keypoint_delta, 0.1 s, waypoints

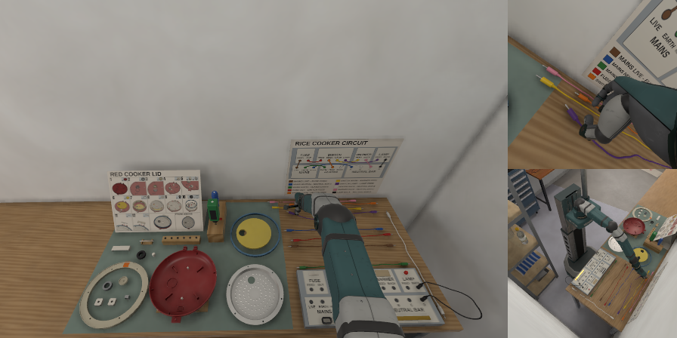R 213 935 752, -5 100 7, 13 -7 99, 12, tips 18 28 107, 18 66 108, 6 43 75. Base. Camera 977, 0 66 75, 100 0 0

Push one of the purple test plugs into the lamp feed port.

R489496507536498480525502489t500500500i500500500m500500500 B500500500
